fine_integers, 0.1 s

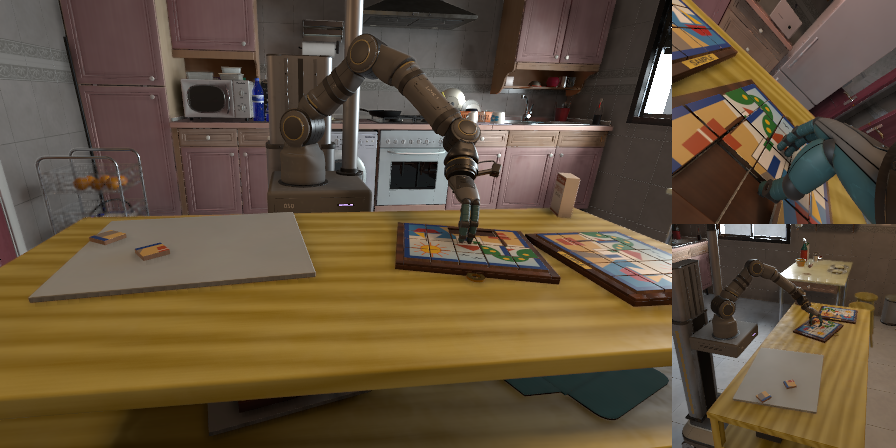R 505 297 847, 14 -5 -99, 94 -31 15, 45, tips 13 8 105, 18 64 106, 3 66 105. Base. Camera 1123 -36 1095, -93 12 -33, 12 99 2
50517,29717,84671,24409,17702,1290,4481,1254,768,10456,1803,6435,10568,310,6584,10531,0,0,0

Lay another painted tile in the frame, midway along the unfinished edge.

50509,29660,85932,24423,17695,1290,5255,1258,590,10454,1803,7044,10568,311,7134,10530,5,7,-1
